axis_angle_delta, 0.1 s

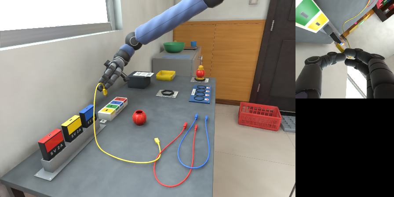R 859 -158 148, -9 96 -25, -73 10 67, 0, tips 0 -8 159, 15 7 161, -15 11 159. Base. Camera 456 441 397, 31 -86 -40, -95 -32 -3

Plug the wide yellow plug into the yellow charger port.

position: 0.7 0.6 -2.8; rotation: 0.60 0.07 -0.80 0.7; thumb: 0.0 0.2 -0.1; index: 0.0 -0.4 -0.2; middle: 0.0 0.0 0.0
base: 0.0 0.0 0.0
